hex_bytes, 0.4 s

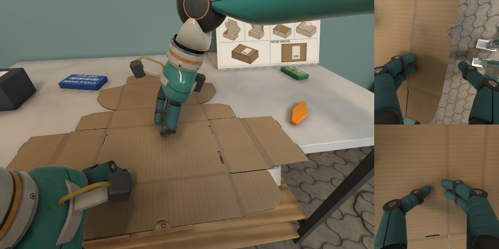R -52 246 305, -31 95 5, -14 -10 98, 21, tips 0 -19 143, 12 16 145, -12 23 146. L -93 260 111, 24 90 37, 24 31 -92, 79, tips 0 49 145, 12 -47 146, -12 -48 146. Base. Head -8 39. Camera 1046, 0 63 78, 100 0 0

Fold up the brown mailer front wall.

8018067F1800800800D2B8007BB8168008378168008388168306A27EA8008008005F2800800800800800800800800800800800800800800
